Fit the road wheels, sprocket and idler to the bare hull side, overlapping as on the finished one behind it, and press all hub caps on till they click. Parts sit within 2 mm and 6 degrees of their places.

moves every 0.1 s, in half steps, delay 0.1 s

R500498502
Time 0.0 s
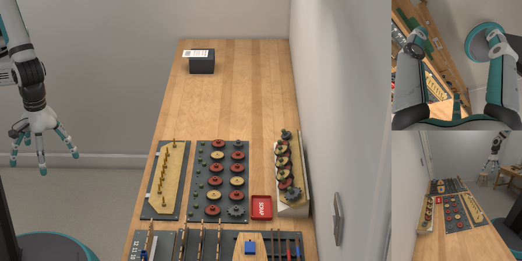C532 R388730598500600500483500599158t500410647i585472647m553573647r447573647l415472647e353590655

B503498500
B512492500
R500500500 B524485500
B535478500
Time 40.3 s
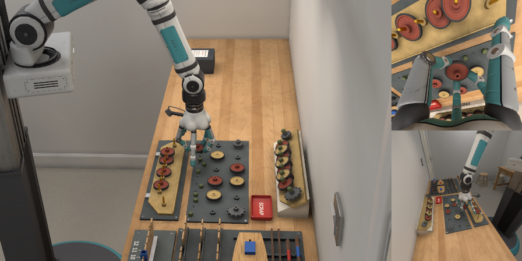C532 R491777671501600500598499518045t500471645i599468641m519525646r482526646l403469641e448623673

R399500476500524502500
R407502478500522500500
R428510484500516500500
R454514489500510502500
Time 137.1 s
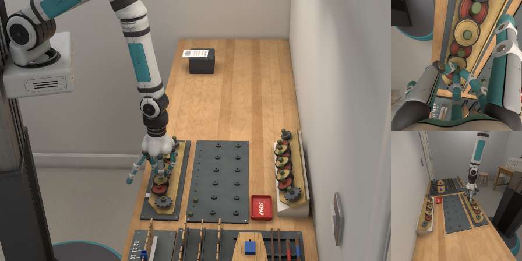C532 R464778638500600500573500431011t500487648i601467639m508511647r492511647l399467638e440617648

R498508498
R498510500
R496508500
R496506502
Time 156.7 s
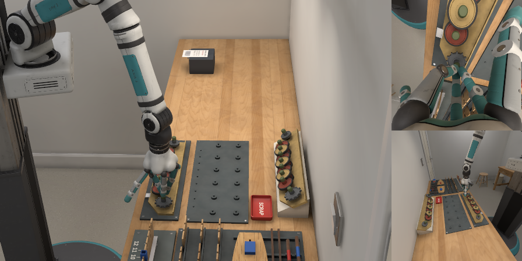C532 R468777613500600500576500435000t500493647i609465633m507506651r494506651l387464629e435620635

R498496500500484500500t500524482i495501504m481478482r518479482l506502505
R498496500500470500500t500516489i494502505m485484488r514484488l506502505
R498498500500462500500t500508494i494502505m490490493r510490493l506502505
R498502500500466500500t500501499i494502505m494496497r506496497l506502505
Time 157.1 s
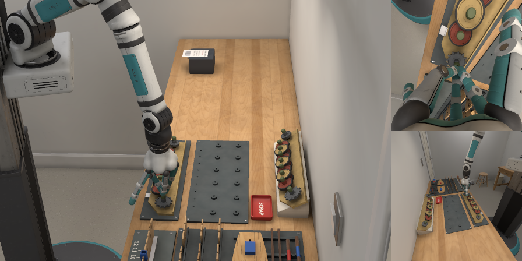C532 R468776613500600500586500449000t500496645i605466636m506504650r494504650l394465635e434620635

R498506500500476500500t500501499i494502504m495497497r505497497l506502505
R498508500i496501502r505498497
R498508502t500502498i501500499l499500499
R498510502i501500499l496499497
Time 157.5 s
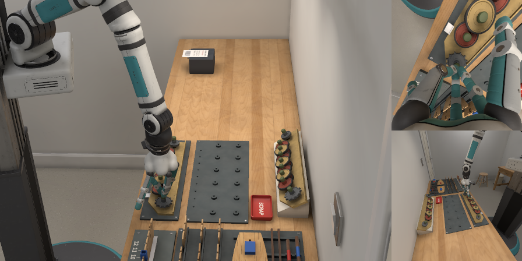C532 R468778613499600500592501461000t500494646i599468640m506504650r493505650l399467639e435621635

R498514502
R496516502t500502499l495498496
R496518502t500505498i502499499m493496497r507496497
R496520502i504499497l496499497
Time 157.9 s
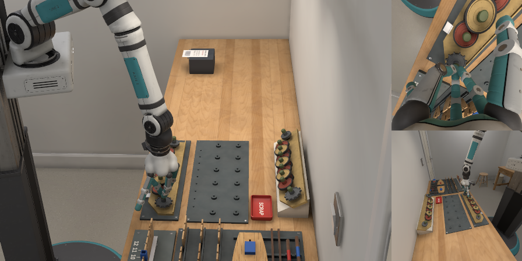C532 R468779613500600500592500461000t500493645i600468639m506503649r494504649l396466637e436622634

Rt500506498i505498497l496499496
Ri504499497m493496497r507496497
Rl497499497
R496516502t500506497i502499498m493495496r508495496
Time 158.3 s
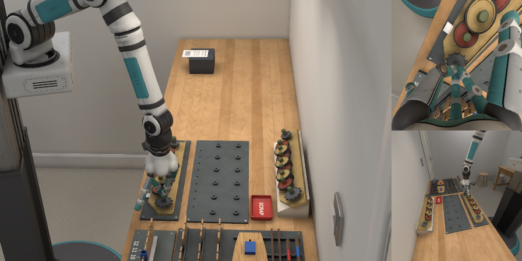C532 R468779613500600500592500461000t500494646i605466636m506503650r494503650l395466636e436622634

R496504502
R496492504500498500500l495498496
R492486514500494500500
R491486528500490500500m493494496r507494496
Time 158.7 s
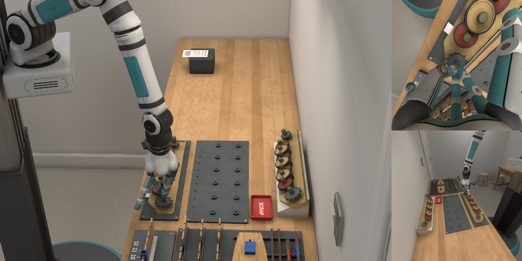C532 R468778614500600500593500463000t500494646i607465634m506504650r494504650l394466635e435621635

R483490554500482500500t500506496i499500500m492493495r508493495
R480494572500474500500t500507496i499501501m491492495r508492495
R481500564500476500500t500508496i499501501m490491494r509492494l501500500
R487506544500484500500t500509495i499501501r510491493
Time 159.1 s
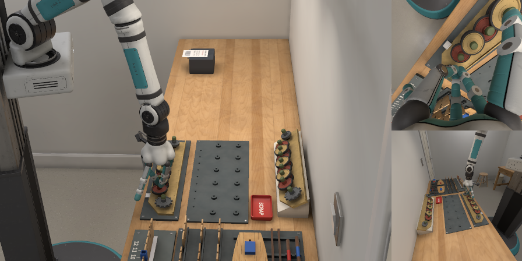C532 R464776626499600500597501477000t500494646i606465634m506504650r494504650l391464633e436617640

R493508522t500507497i494502504m491493495r508493495l504501503
R496510506t500503498i494502504m494496497r506496497l502501502
R498512500t500502498i495501504m494497497r506497497l499500499
R498514500i498500502
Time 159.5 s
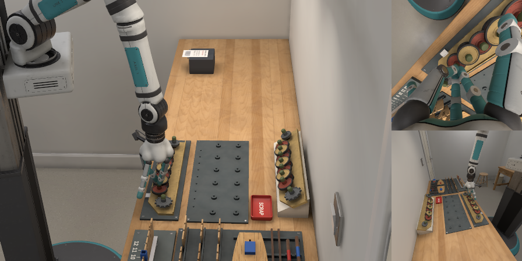C532 R464778630500600500598500482000t500494647i601467638m506503650r494504650l397466638e438618643

R498518500l497499497
R496520500502500500500t500507497i502499498m493496497r507496497l495499496
R494520502i504499497l494498495
Ri505499496l493498494
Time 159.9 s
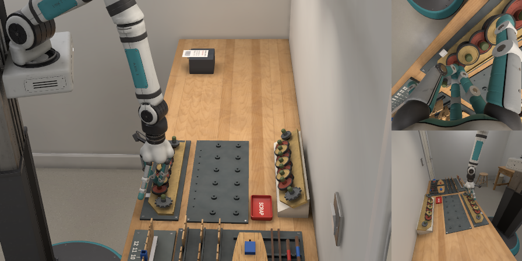C532 R464779630500600500598500482000t500492647i601467639m506502649r494502649l398467638e438619643

Ri504499497r508496496
Rt500507496i503499498m492495496
R496516500
R496504500
R496492502
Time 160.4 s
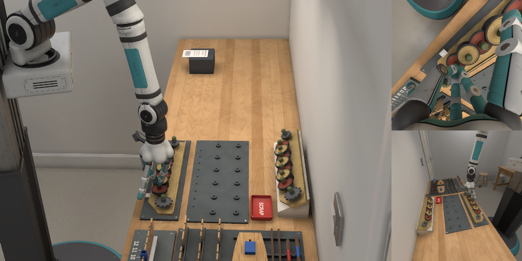C532 R464779630500600500598500482000t500493647i607465635m506502650r494503650l396466637e438619642

R496488506
R496486512r507494496
R501488526t500508496m492494495r508493495
R501494538m491493495
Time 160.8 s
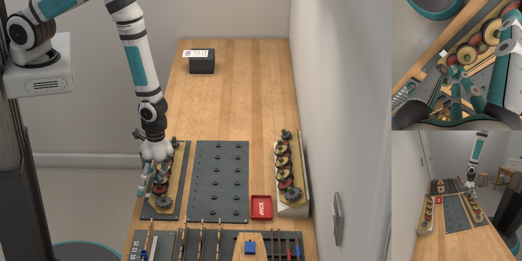C532 R464777631500600500598500482000t500493647i607465635m506503650r494504650l396466637e437617644

R501502538t500509495m491492494r510492494l496499496
R501508528t500509494i499500501m490491493r510491493
R498508514t500507496i496501503m491492495r509493495l499500499
R498508504t500503499m494496497r506496497l500499500
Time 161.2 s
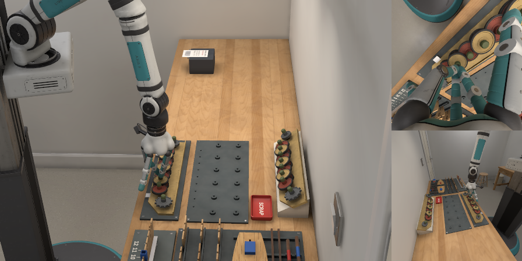C532 R464777638500600500598500482000t500495646i607465635m506504650r494504650l396466637e439616648

R498510500t500502499i499501501l499499499
R498514500t500503498i499500500m494496497r506497497l497499497
R498518500
R496520500t500506496i501500499m492495496r507495496l496499497
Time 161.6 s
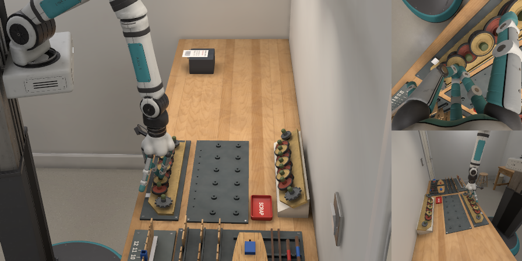C532 R464778639500600500598500481000t500493647i604466637m507503650r494503650l397466638e440617648

Ri501500499l494498495
Rt500507497i502499498m492495496r508495496
R494518500i502499498l495498496
hold
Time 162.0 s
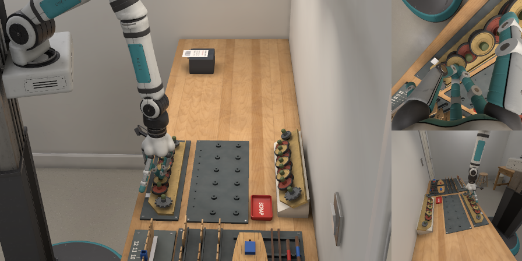C532 R465779638500600500598500481000t500493647i604466636m507503650r494503650l395466636e440618648

hold
R496506502
R496492502
R496488504i501500499
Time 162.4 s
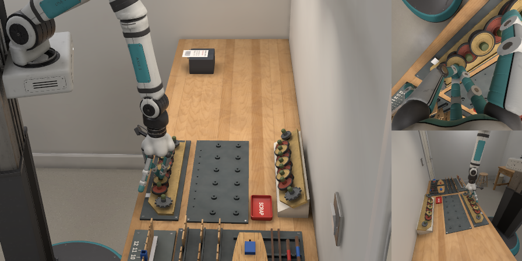C532 R464778639500600500598500481000t500494647i605465635m506503650r494504650l392465634e440618648

R498486510l499500499
R499490526t500507496i501500500m491493495r508493495
R501496540t500508495i500500501m491492494r509492494
R501502538i499500502m490491494r509491494l499500499
